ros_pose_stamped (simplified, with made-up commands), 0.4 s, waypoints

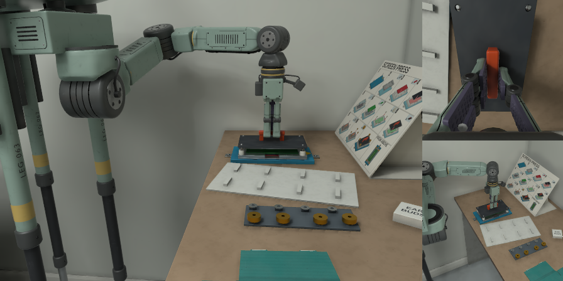R 576 299 80, 0 0 -100, -23 97 0, 15. Base. Camera 762 -627 339, -36 89 -29, 93 36 -4
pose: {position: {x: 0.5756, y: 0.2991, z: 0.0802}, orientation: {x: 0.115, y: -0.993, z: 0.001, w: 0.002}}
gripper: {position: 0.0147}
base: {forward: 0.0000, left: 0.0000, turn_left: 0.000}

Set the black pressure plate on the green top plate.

pose: {position: {x: 0.5756, y: 0.2986, z: 0.0726}, orientation: {x: 0.115, y: -0.993, z: 0.001, w: 0.002}}
gripper: {position: 0.0071}
